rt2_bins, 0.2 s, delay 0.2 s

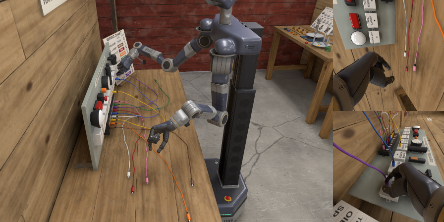R 662 -365 974, 77 1 -64, -1 100 0, 9, tips 18 31 124, 16 65 126, 7 44 64, -10 42 58, -22 41 52. L 421 488 971, 33 69 -64, -90 43 0, 12, tips 15 -27 125, 15 -66 125, 6 -44 75, -10 -40 66, -21 -40 59. Base. Camera 424 1415 1733, -5 -85 -52, -100 6 0

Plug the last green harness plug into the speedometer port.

0 126 128 132 128 128 128 229 127 128 128 127 127 128 128 128 129 128 128 128 128 128 128 128 128 128 128 128 128 222 128 128 128 128 128 128 128 128 128 128 128 128 128 128 128 128 128 128
